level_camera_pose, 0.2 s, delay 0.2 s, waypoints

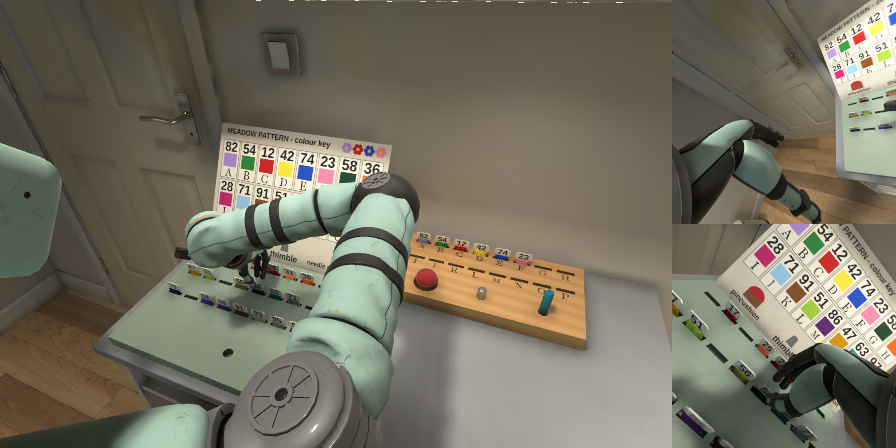R -194 574 611, 0 100 0, 39 0 92, 14, tips 13 26 104, 20 53 105, 6 52 105. L -455 295 442, 0 100 0, 36 0 -93, 81, tips 13 10 103, 18 -89 104, 3 -90 105. Base. Camera 639, -3 59 81, 100 5 0
R452644403500600500539500592014t500500500i500500500m500500500 L386574361500600500536500407081t500500500i500500500m500500500 B500500500

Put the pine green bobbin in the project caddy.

hold
